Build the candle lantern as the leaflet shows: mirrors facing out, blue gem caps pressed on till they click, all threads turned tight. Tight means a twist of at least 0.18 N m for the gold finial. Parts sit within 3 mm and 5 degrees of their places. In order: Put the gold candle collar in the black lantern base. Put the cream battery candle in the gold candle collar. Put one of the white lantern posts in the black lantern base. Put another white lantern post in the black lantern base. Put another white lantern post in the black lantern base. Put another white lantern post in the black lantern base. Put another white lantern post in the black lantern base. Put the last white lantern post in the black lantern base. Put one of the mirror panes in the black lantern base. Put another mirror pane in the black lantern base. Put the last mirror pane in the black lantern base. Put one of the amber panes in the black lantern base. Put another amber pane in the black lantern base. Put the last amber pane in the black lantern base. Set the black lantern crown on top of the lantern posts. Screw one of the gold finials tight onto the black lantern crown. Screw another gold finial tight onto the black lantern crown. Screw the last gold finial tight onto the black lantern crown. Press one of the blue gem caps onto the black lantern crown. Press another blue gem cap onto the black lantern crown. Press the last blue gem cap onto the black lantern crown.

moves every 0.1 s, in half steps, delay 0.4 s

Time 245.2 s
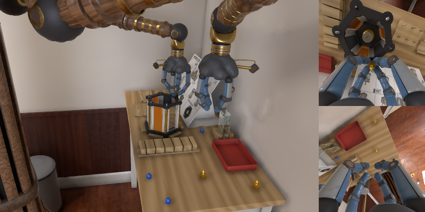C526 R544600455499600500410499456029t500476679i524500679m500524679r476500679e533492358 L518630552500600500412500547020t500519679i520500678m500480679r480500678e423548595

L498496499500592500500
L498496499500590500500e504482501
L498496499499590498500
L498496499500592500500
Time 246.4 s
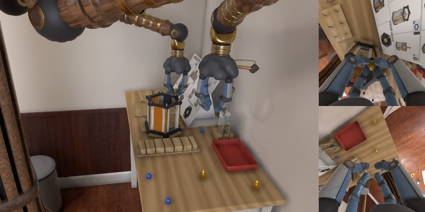C526 R544600455499600500410499456029t500476679i524500679m500524679r476500679e533492358 L518630552500600500587500549020t500519679i520500678m500480678r480500678e425538596

L496496499500568500500
L496496499500528500500
hold
hold
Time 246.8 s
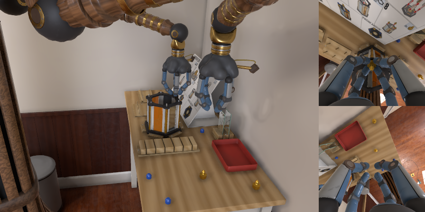C526 R544600455499600500410499456029t500476679i524500679m500524679r476500679e533492358 L518630551500600500598500480020t500519679i520500678m501480678r480500678e426536596

Lt500490495i487499493m499513493r513501493
L496496501500496500500t500497498i496500498m500504498r504500498
L496496501500492500500t500501500i501500500m500499500r499500500
L496496501500486500500t500501500i501500500m500499500r499500500
L496496501500470500500t500502500i502500500m500498500r498500500
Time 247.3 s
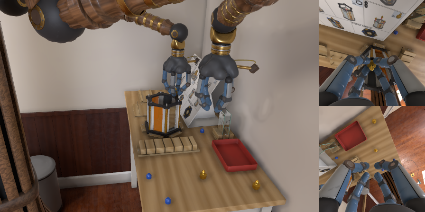C526 R544600455499600500410499456029t500476679i524500679m500524679r476500679e533492358 L518630551500600500595500468020t500519679i520500678m501480679r480500678e426536596

L498498501500454500500t500502499i502500499m500498499r498500499e501504498
L498498499500434500500t500506499i505499499m499495499r495500499
L498498499500418500500i505499500m499495500r495500500
L496498499500412500500t500503500i503499501r496500501e501510498
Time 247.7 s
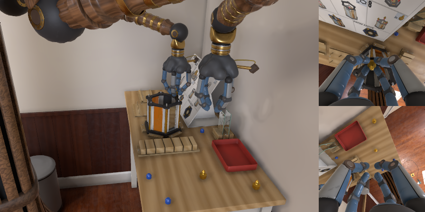C526 R544600455499600500410500456029t500476679i524500679m500524679r476500679e533492358 L518629551500600500598500480024t500522679i522501679m501478679r478500679e426536596

L496498501500410500500
L498498501500408500500e499510498
L498498499500408500500
L498498501500408500500
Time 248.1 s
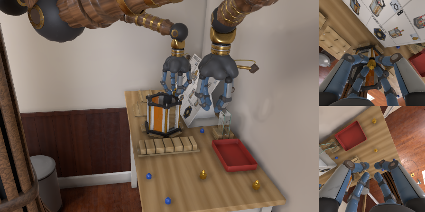C526 R544600455499600500410499456029t500476679i524500679m500524679r476500679e533492358 L518629551500600500592500538034t500527678i527500678m500473678r473500678e426538596

L496500501500406500500e499512498
L496498501500406500500
L498498499500406500500
L498498499500406500500e501516496
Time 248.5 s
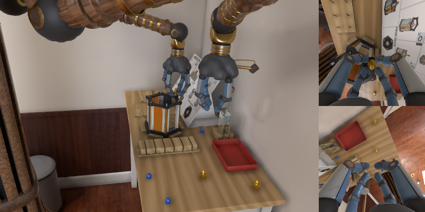C526 R544600455499600500410499456029t500476679i524500679m500524679r476500679e533492358 L518629551500600500544500590035t500527679i527500679m500473679r473500679e425541596

L496498501500406500500
L496498501500406500500e503516495
L496500501500406500500
L498498501500406500500e502520493
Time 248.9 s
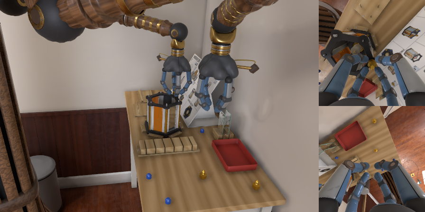C526 R544600455499600500410499456029t500476679i524500679m500524679r476500679e533492358 L518629551500600500472500596035t500527679i527500679m500473679r473500679e424544596

L498498501500406500500
L498500501500406500500e502518493
L496500499500406500500
L496498499500406500500e500520494
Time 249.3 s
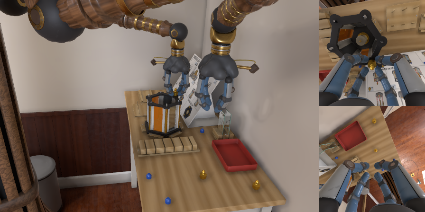C526 R544600455499600500410499456029t500476679i524500679m500524679r476500679e533492358 L518629551500600500415500553035t500527679i527500679m500473679r473500679e423547596

L496498499500406500500
L498498501500406500500e500518494
L498500501500406500500
L498498501500406500500
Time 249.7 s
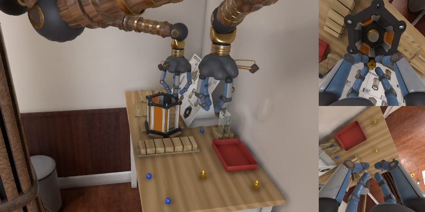C526 R544600455499600500410499456029t500476679i524500679m500524679r476500679e533492358 L518629551500600500402500482035t500527679i527500679m500473679r473500679e423552595

L498498499499406498500e500524492
L496498499499408498500
L496498501500408500500
L496500501500406500500e504526486
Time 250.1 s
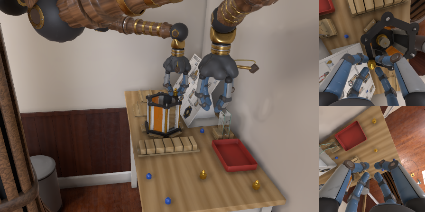C526 R544600455499600500410499456029t500476679i524500679m500524679r476500679e533492358 L518629551499600500439500420035t500527679i527500679m500473679r473500679e422557593

L498500501500406500500
L498498501500406500500e502526487
L496500499502410499500
L496498499502442499500
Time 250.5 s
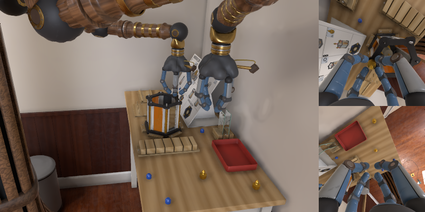C526 R544600455499600500410500456029t500476679i524500679m500524679r476500679e533492358 L518629551500600500508500400035t500527679i527500679m500473679r473500679e421563592

hold
L498498501500498500500
hold
Lt500498500i498500500m500502500r502500500
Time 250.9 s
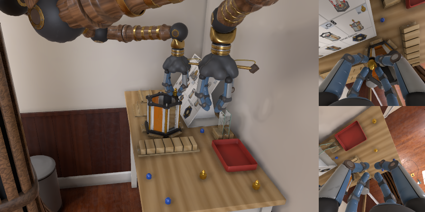C526 R544600455499600500410499456029t500476679i524500679m500524679r476500679e533492358 L518629551500600500564500423035t500527679i527500679m500473679r473500679e421569589

L496498501500504500500t500496500i495500500m500504500r505500500
L496498501500510500500t500496500r505500500
L498498501500524500500t500496500i495500500m500505500r506500500e505486503
L498498499500542500500t500496500i495500500m500505500r506500500
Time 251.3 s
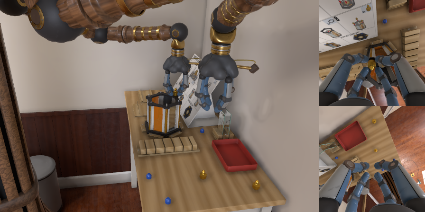C526 R544600455499600500410499456029t500476679i524500679m500524679r476500679e533492358 L518629551500600500565500424034t500527679i527500679m500473679r473500679e421569589

L498498501500566500500t500496500i494500500m500505500r506500500e505474509
L496500501499586498500t500498499i495500497m500504498r505500497
L496498501499594498500t500490494i483501489m500517490r517500489e505474509
L498498501500596500500t500482489i472501481m501527482r529499481
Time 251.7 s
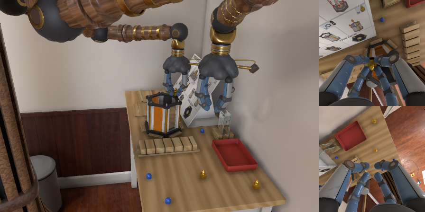C526 R544600455499600500410500456029t500476679i524500679m500524679r476500679e533492358 L518629551499600500549500413025t500522679i522500680m500478679r478500680e421566590

L498496501500594500500t500479487i467501478m501531479r532499478e510472505
L498494499500594500500i469501479
R496498499 L498494499500594500500m501529481e508470506
L498492501500594500500
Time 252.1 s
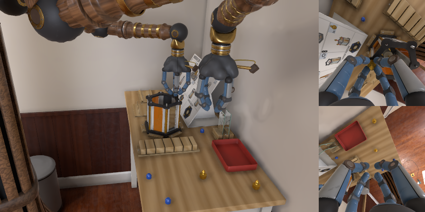C526 R544600455499600500410499456029t500476679i524500679m500524679r476500679e533492358 L518630551500600500481500402020t500520678i520500678m500480678r480501678e422561592

L496494501500594500500
L496494501499594498500e506476505
L496494499500594500500
L498494499500594500500
